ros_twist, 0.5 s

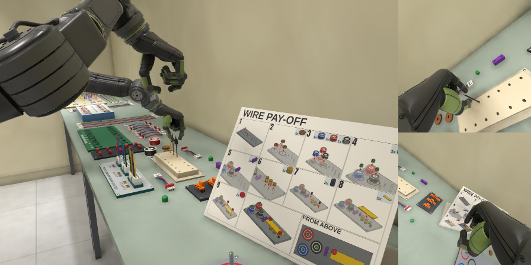R 502 -194 327, 0 0 -100, 100 0 0, 7, tips 17 31 107, 18 62 108, 7 44 74, -10 40 66, -21 39 60. L 696 245 102, 7 -1 -100, -100 2 -7, 7, tips 15 -31 124, 15 -62 126, 6 -44 74, -10 -40 66, -21 -39 59. Base. Camera 240 -896 424, 42 87 -24, 89 -45 -5

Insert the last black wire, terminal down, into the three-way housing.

right_twist: {linear: {x: 0.000, y: 0.000, z: 0.000}, angular: {x: 0.00, y: 0.00, z: 0.00}}
right_gripper: {position: 0.007}
right_thumb: {thumb_x: 0.000, thumb_y: 0.000, thumb_z: 0.000}
right_index: {index_x: 0.000, index_y: 0.000, index_z: 0.000}
right_middle: {middle_x: 0.000, middle_y: 0.000, middle_z: 0.000}
right_ring: {ring_x: 0.000, ring_y: 0.000, ring_z: 0.000}
right_little: {little_x: 0.000, little_y: 0.000, little_z: 0.000}
left_twist: {linear: {x: 0.000, y: 0.000, z: 0.000}, angular: {x: 0.00, y: 0.00, z: 0.00}}
left_gripper: {position: 0.000}
left_thumb: {thumb_x: -0.001, thumb_y: -0.019, thumb_z: 0.000}
left_index: {index_x: 0.002, index_y: 0.024, index_z: 0.000}
left_middle: {middle_x: 0.000, middle_y: 0.000, middle_z: 0.000}
left_ring: {ring_x: 0.000, ring_y: 0.000, ring_z: 0.000}
left_little: {little_x: 0.000, little_y: 0.000, little_z: 0.000}
cmd_vel: {linear: {x: 0.000, y: 0.000}, angular: {z: 0.000}}
